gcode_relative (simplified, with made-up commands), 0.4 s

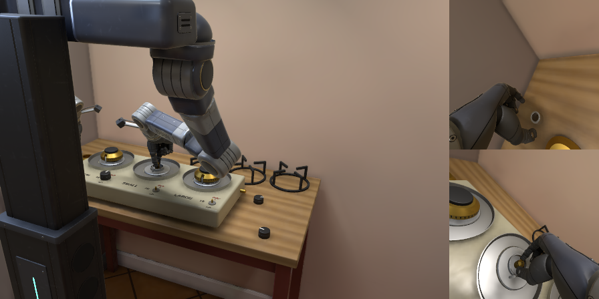R 445 91 110, 0 -1 -100, 98 18 0, 5, tips 14 32 125, 15 61 126, 7 44 74, -10 41 66, -21 40 59. L 561 566 67, 0 0 -100, -64 -77 0, 39, tips 15 -9 124, 15 -84 126, 6 -44 74, -10 -40 66, -22 -40 59. Base. Camera -564 -544 637, 87 32 -37, 36 -93 3

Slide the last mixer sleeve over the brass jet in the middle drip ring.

T1 G91 G1 X1.2 Y0.2 Z-0.3 A0.3 B-0.2 C-40.1 S0.0
T1 M100 (thumb) 1.6 9.3 -3.0
T1 M100 (index) 1.6 -9.5 -4.0
T1 M100 (middle) 0.0 0.2 -4.3
T1 M100 (ring) 0.1 -0.3 -5.1
T1 M100 (little) 0.6 0.1 -4.3
T2 G91 G1 X0.1 Y0.3 Z-0.3
